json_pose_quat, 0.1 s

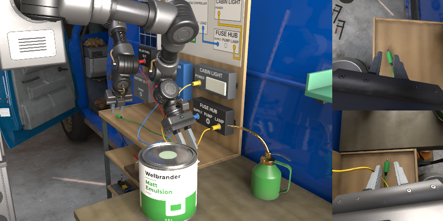R 481 -292 885, 10 -56 -82, -98 -18 0, 31. L 441 215 885, 11 56 -82, 98 -20 -1, 27. Base. Camera -142 -1157 1387, 49 81 -33, 85 -53 -1
{"right": {"position": [0.481, -0.292, 0.885], "rotation": [0.192, 0.733, -0.612, 0.228], "gripper": 0.031}, "left": {"position": [0.441, 0.215, 0.885], "rotation": [0.193, -0.739, -0.602, -0.231], "gripper": 0.027}, "base": [0.000, 0.000, 0.000]}

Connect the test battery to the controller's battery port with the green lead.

{"right": {"position": [0.480, -0.292, 0.885], "rotation": [0.192, 0.733, -0.612, 0.229]}, "left": {"rotation": [0.192, -0.740, -0.602, -0.231]}}
